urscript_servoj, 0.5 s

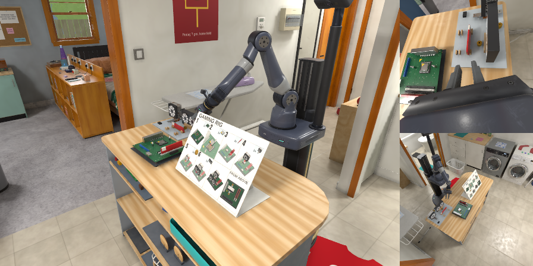R joints 22 36 99 107 -35 111, 484 -304 140, 22 -68 -70, -96 -29 -1, 26. Torso joints 521. Base. Camera 1287 820 666, -54 -73 -42, -80 60 -2
servoj([0.3876, 0.6344, 1.7320, 1.8649, -0.6076, 1.9360])
rq_move(196)
set_torso([0.521])
set_base([0.000, 0.000, 0.0000])

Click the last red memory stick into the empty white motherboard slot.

servoj([0.5540, 0.8175, 1.3967, 2.0710, -0.7376, 1.7681])
set_base([0.000, 0.000, -0.0002])
